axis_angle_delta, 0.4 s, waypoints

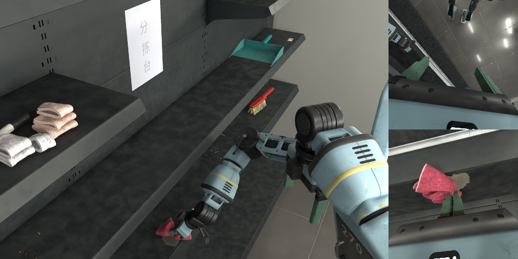R 529 -486 791, 49 -43 -76, 67 75 1, 4. L 326 -21 1346, 0 0 -100, 0 100 0, 110. Camera 735 515 1949, -23 -80 -55, -96 27 1

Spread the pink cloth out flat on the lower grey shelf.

right position: 0.2 0.3 -1.5; rotation: 0.66 0.21 0.72 0.1; gripper: 0.3
left position: 0.0 0.0 0.0
